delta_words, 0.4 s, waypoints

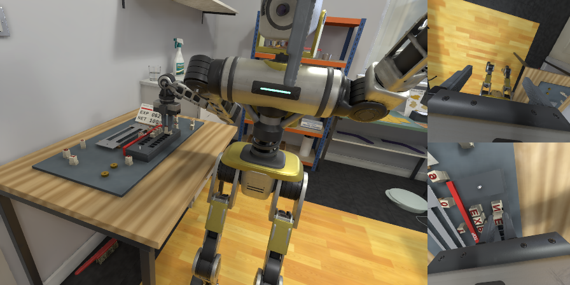R -178 405 956, 0 100 0, 95 0 -31, 17. L 137 27 208, 0 100 0, -95 0 31, 110. Base. Camera 491, 4 43 90, 100 -9 0

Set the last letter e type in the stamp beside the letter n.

R down 11 tipaway 0 close 4 B500500500
